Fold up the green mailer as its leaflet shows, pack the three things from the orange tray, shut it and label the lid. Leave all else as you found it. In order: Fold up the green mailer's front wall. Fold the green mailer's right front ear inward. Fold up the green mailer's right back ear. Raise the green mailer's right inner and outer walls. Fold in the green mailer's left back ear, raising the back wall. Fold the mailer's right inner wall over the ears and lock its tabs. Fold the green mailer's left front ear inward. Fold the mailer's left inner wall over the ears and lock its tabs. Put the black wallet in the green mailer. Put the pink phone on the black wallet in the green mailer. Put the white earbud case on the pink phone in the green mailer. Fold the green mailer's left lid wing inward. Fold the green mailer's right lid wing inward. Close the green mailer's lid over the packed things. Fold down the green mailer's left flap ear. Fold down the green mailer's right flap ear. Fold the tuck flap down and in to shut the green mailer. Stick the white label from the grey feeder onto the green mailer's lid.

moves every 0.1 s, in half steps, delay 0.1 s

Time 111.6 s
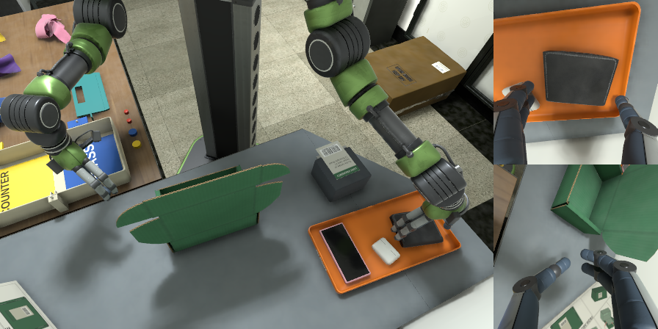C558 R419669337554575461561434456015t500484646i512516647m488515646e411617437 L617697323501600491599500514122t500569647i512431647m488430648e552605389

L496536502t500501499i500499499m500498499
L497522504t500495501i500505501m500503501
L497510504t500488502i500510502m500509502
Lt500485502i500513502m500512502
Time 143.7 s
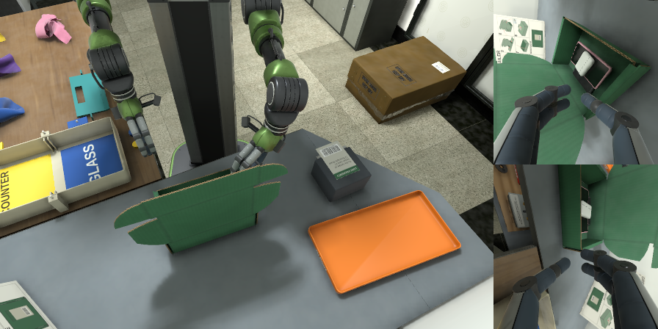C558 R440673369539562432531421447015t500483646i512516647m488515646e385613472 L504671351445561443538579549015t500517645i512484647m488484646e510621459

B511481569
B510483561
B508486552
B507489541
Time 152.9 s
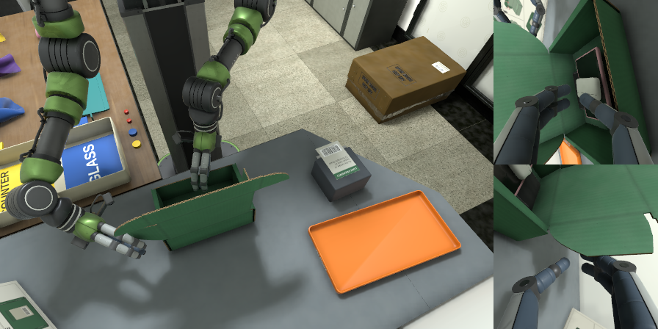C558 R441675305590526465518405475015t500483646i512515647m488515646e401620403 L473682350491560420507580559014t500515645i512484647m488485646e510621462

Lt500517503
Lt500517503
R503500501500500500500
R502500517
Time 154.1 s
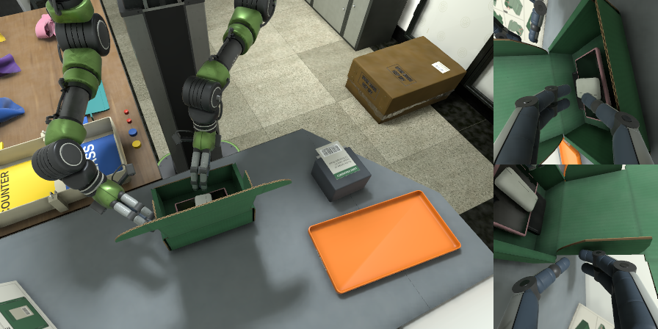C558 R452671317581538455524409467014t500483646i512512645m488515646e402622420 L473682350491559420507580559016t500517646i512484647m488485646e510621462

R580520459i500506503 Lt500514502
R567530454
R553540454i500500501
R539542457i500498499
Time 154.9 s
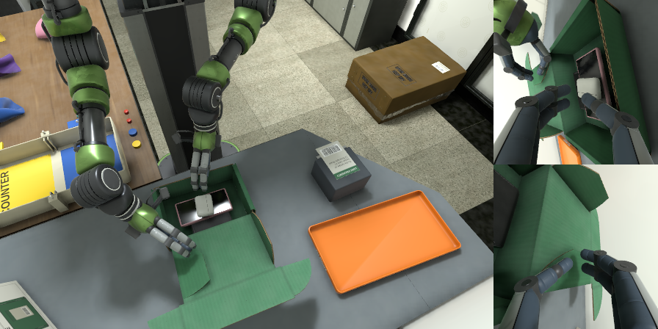C558 R469678306581538455524409466011t500487644i512515646m488515646e406621405 L473682350491559420507580559016t500517646i512484647m488485646e510621462

R487488511t500493502
R472472525t500492502
R454462533t500492502
R443462534
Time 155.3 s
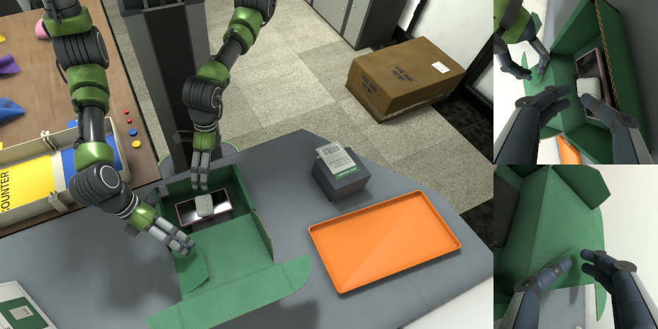C558 R466675308581538455524409467015t500483646i512515646m488515646e404621410 L474682350491560420507580559014t500516645i512484647m488485646e511621462

R437470526 Lt500515503
R435480513 Lt500516503
R439490498t500499500
R452498492t500502500
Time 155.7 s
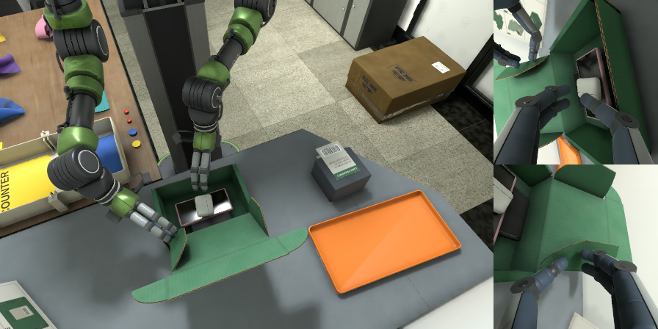C558 R456670312581538455524409467019t500479647i512515646m488515646e403622415 L474682350491559420507580559015t500516645i512484647m488485646e510621462

R470502492t500504499
Rt500504499
hold
hold
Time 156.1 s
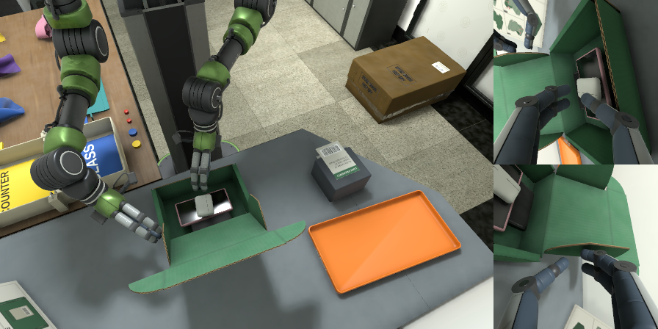C558 R451670311581537455524409467016t500482646i512515646m488515646e402622415 L474682350491560420507580559015t500516645i512484647m488485646e510621462

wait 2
R501502497
R501502493
Lt500516503
hold
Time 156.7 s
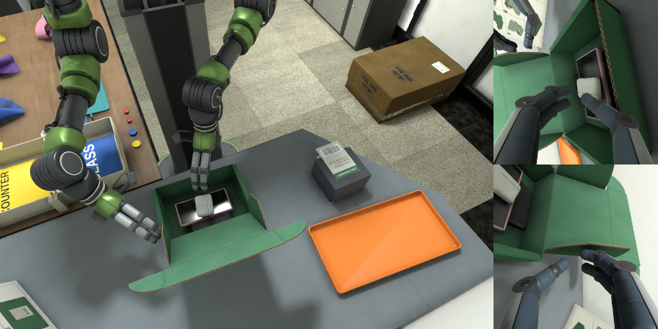C558 R451670311581537455524409467015t500483646i512515646m488515646e402622415 L474682350491559420507580559015t500517645i512484647m488485646e510621462

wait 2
L502528504t500514502
R499500498e500510500 Le506508513
Re499520503 L502526504e507518514
Re499532503 Le508530516
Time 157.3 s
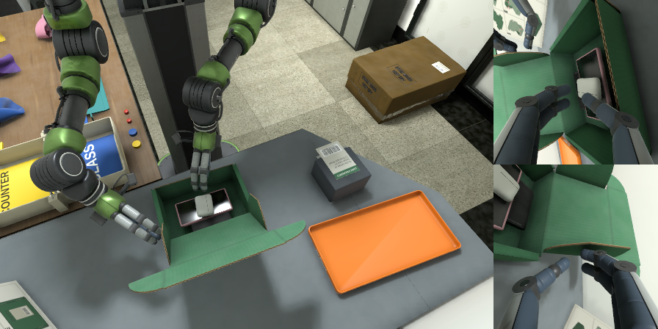C558 R451670310581538455524409467015t500483646i512515646m488515646e402623415 L473682350491560420507580559016t500518646i512484647m488485646e511622462

Re499536503 Le508534516
Re499536503 L503528501t500513501e508534516
R502502499 Le508526516
hold
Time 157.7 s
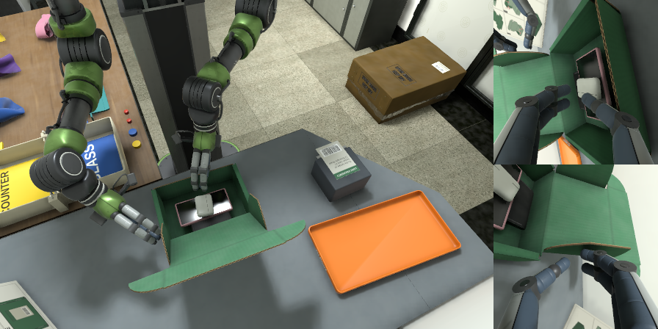C558 R451670311581538455524409467015t500483646i512515646m488515646e402629415 L473682350491560420507580559015t500517645i512484647m488485646e511628463

Lt500514502
hold
R499502498
L502528504
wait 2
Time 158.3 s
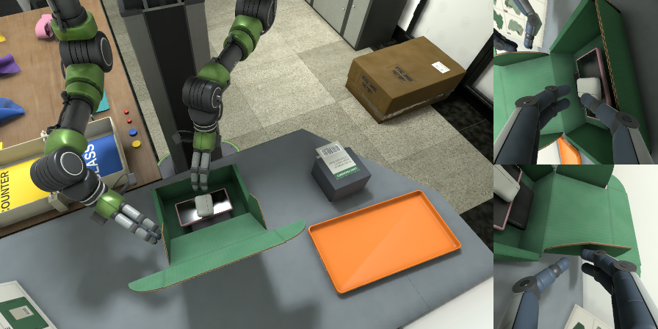C558 R451670311581537455524409467015t500483646i512515646m488515646e402629415 L474682350491559420507580559015t500516645i512484647m488485646e511629463

R473490500500494500500
R450478498501488502500t500496500i500505500m500505500 Lt500515503
R440460471499474507500t500488500i500513500m500513500
R448448438497460512500t500485500i500515500m500515500
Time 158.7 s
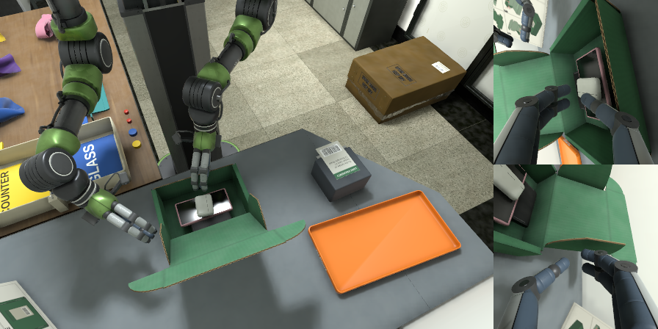C558 R445667310583538460527409469024t500479646i512520646m488520646e402629413 L473682350491559420507581559015t500517646i512484647m488485646e511629463

R459438411496448515500
R465434399494442516500
R470434397493440517500
R475436394493440517500 Lt500513502
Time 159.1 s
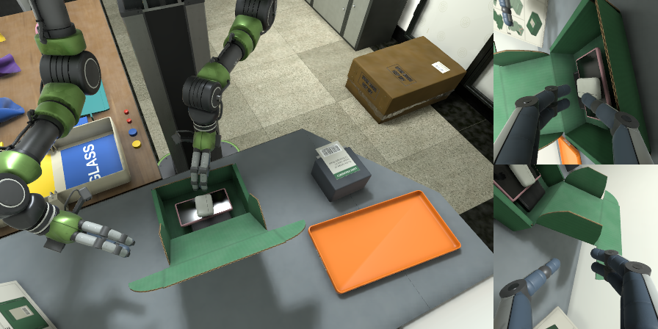C558 R439656295588545486543411483046t500467646i512531646m488531646e401624385 L473682350491560420507580559016t500517646i512484647m488485646e511629463

R497448388491442513500
R519460384490446511500
R536474391490452507500
R541482405491460504500
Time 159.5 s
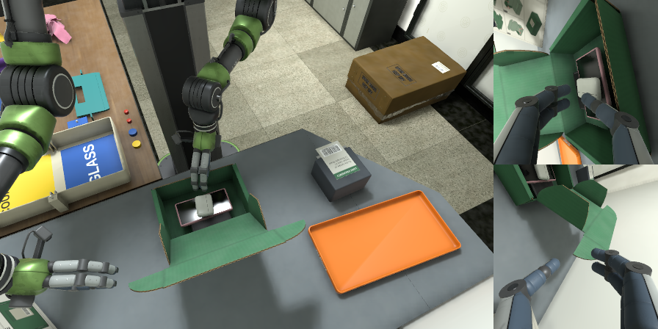C558 R439649279586550510550414501047t500467646i512531646m488531646e401612363 L473682350491560420507580559015t500517646i512484647m488485646e511629463

R546488425493466503500
R566492457495474503500
R588498489497480504500
R605504516499486503500 L502528504
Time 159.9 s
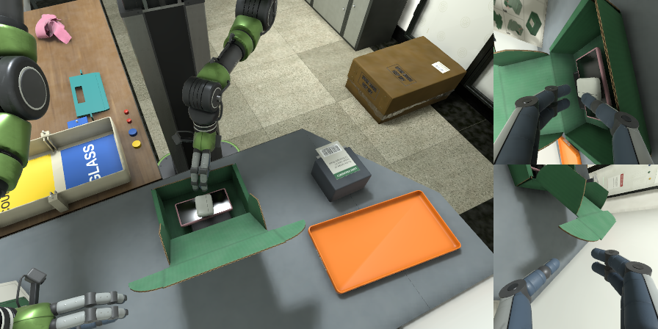C558 R450647267581552526550415516047t500467646i512531646m488531646e408588340 L474682350491560420507580559015t500517646i512484647m488485646e511629463

R613504527498486501500 Lt500513501
R618502536498486501500
R620500542500484500500
R621498548500484500500
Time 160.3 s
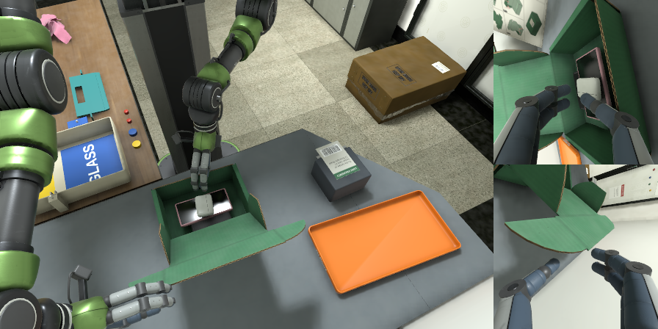C558 R470648273578553533549415521047t500467646i512531646m488531646e418588341 L474682350491560420507580559014t500515645i512484647m488485646e511629463

R622496550500482500500
R620494555500482500500 Lt500515503
R613488559500482500500
R596472574500486500500
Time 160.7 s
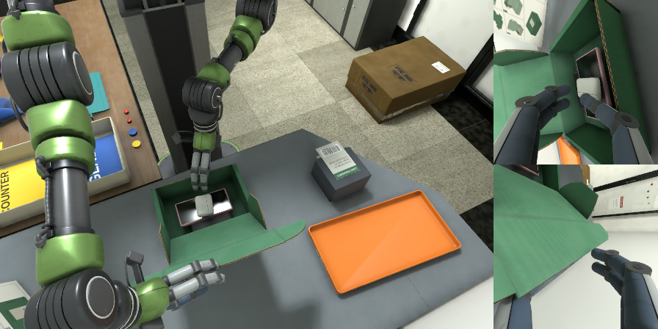C558 R491647282574553541547415526047t500467646i512531646m488531646e429587344 L474682350491560420507580559014t500516645i512484647m488485646e511629463

R570456586499490498500 Lt500515503
R530444594 Lt500515503
R493436597495498498500
R469438597486504494500 Lt500515502
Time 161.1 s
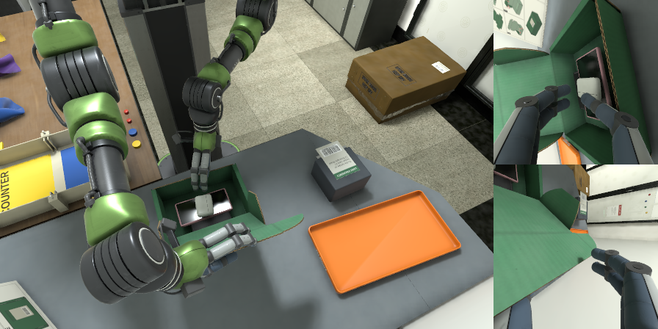C558 R499638297572554543546416529047t500467646i512531646m488531646e431601356 L474682350491560420507580559015t500517646i512484647m488485646e511629463

R459448600474508488500
R459460600465510483500
R470472575473508486500
R480486541485504492500
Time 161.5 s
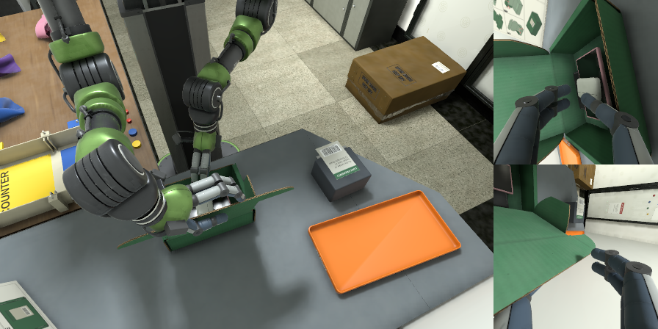C558 R493630313578555530542419541047t500467646i512531646m488531646e422617376 L474682350491559420507580559015t500516645i512484647m488485646e511629463

hold
R497500499
hold
R499500498
